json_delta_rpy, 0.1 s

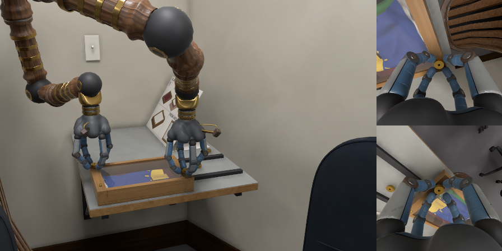R 595 -170 74, 0 0 -100, -100 2 0, 34, tips 0 -27 179, 27 0 178, 0 27 179, -27 -1 178. L 304 -13 74, -1 0 -100, -91 -42 1, 34, tips 0 27 178, 27 0 179, 0 -27 179, -27 0 179. Base. Camera 154 -1293 587, 35 89 -29, 93 -37 1

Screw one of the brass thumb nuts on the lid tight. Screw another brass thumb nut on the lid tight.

{"right": {"rotation": {"roll": 0.0, "pitch": 0.0, "yaw": -0.3}, "grip": 0.08, "thumb": {"thumb_x": 0.0, "thumb_y": 4.3, "thumb_z": 0.0}, "index": {"index_x": -5.1, "index_y": 0.0, "index_z": 1.0}, "middle": {"middle_x": 0.0, "middle_y": -4.2, "middle_z": 0.9}, "ring": {"ring_x": 5.0, "ring_y": 0.0, "ring_z": 1.0}}, "left": {"position": {"x": 0.9, "y": 0.4, "z": -0.5}, "rotation": {"roll": 0.1, "pitch": 0.0, "yaw": -0.4}, "grip": 0.09, "thumb": {"thumb_x": 0.0, "thumb_y": -5.1, "thumb_z": 0.0}, "index": {"index_x": -4.1, "index_y": 0.0, "index_z": 0.0}, "middle": {"middle_x": 0.0, "middle_y": 4.0, "middle_z": 0.0}, "ring": {"ring_x": 3.2, "ring_y": 0.0, "ring_z": 0.0}}}
